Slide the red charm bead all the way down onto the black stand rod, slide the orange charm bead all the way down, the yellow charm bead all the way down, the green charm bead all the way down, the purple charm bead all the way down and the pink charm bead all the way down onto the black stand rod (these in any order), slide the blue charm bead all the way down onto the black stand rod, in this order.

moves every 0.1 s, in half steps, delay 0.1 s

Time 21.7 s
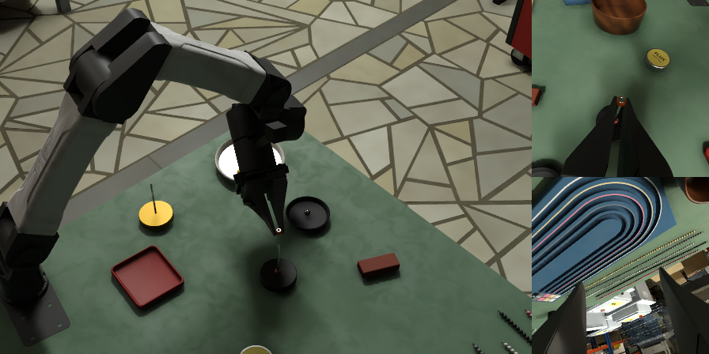C546 R548696314546582535464481591075 L505703412524552418403505475009

hold
L505504494
L507512488
L507516488
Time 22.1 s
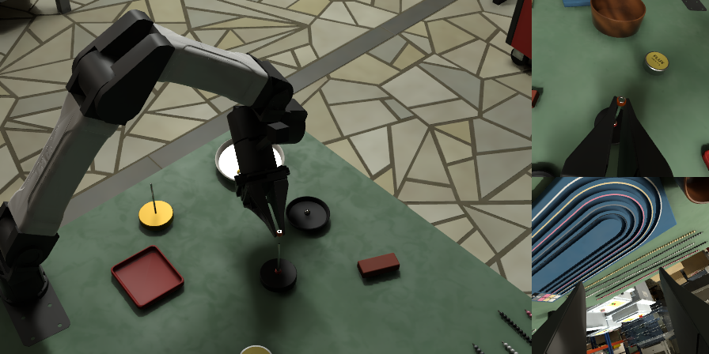C546 R548696314546582535464481591075 L505703411523551417403503475009

L506516492
hold
hold
hold
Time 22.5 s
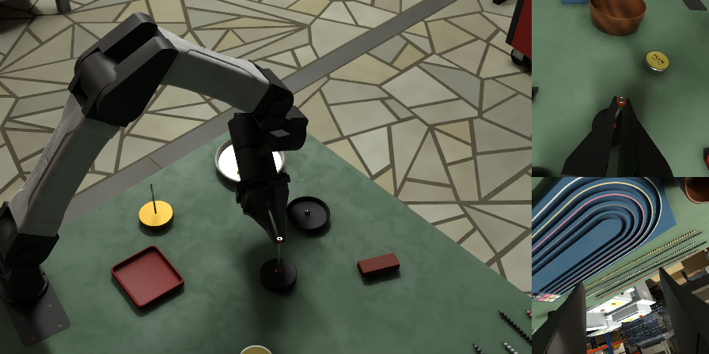C546 R548696314546582535464481591075 L506705410523551417403502475009

L506500499
hold
L502502501
L499504502
L499510502
L501514498
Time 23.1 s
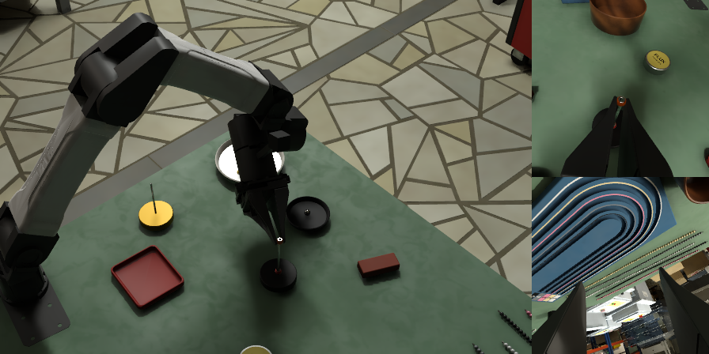C546 R548696314546582535464481591075 L505705410523550417403502475009

hold
hold
hold
hold
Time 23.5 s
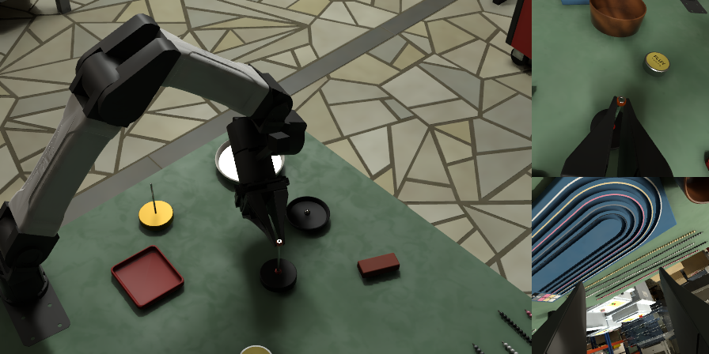C546 R548696314546582535464481591075 L505706409523549416403502474009

L501506506
L498504509
L498504509
hold
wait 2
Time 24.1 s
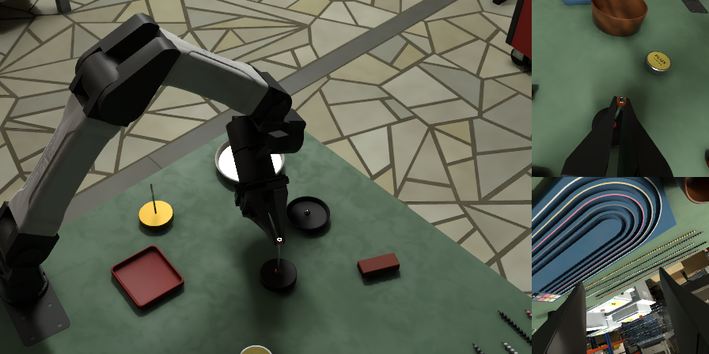C546 R548696314546582535464481591075 L505706410524549416404502473009

L497508497
L497510495
hold
hold
hold
